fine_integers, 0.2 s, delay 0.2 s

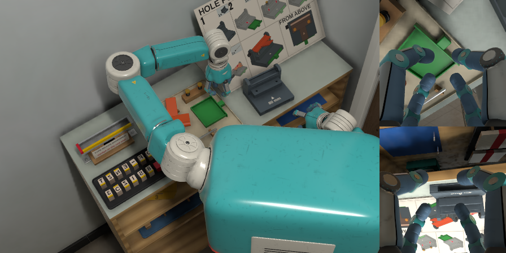R 384 -43 45, 57 39 -72, 9 85 53, 47, tips 0 -30 123, 30 0 123, 0 30 123, -30 0 123. L 448 237 94, 0 0 -100, 65 -76 0, 31, tips 0 23 122, 22 0 123, 0 -22 123, -22 0 123. Base. Camera -569 79 1415, 54 15 -83, 14 -99 -9
38423,-4256,4511,3321,24708,6689,4670,0,-3038,12340,2973,0,12283,0,2972,12284,-2974,0,12282,44771,23686,9371,29423,10941,55,3104,0,2282,12248,2165,0,12263,0,-2162,12264,-2162,0,12263,0,0,0

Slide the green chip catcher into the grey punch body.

38988,-3939,4877,3223,24819,6653,4055,0,-2438,12240,2576,0,12284,0,2574,12284,-2576,0,12282,44695,23658,8924,29424,10939,54,3301,0,2342,12266,2340,0,12310,0,-2337,12311,-2337,0,12310,0,0,0
